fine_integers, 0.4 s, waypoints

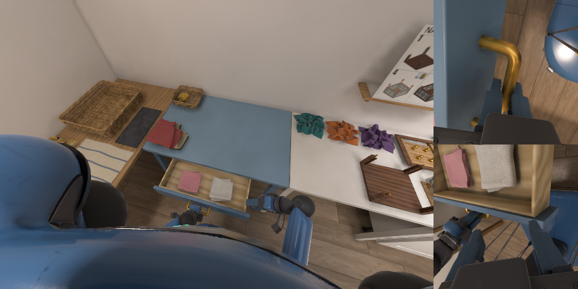R 308 -101 860, 4 62 -78, 11 -78 -61, 60. L 236 165 695, 37 0 -93, -93 0 -37, 14. Base. Camera 99 19 1610, 54 15 -83, 27 -96 0
30793,-10055,85968,-24695,-1213,-910,6043,23566,16470,69483,-20102,20130,-3887,1393,0,0,0

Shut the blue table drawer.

30774,-10040,85999,-24693,-1214,-914,6043,24350,16477,69452,-19997,20030,-4040,1000,8,0,1
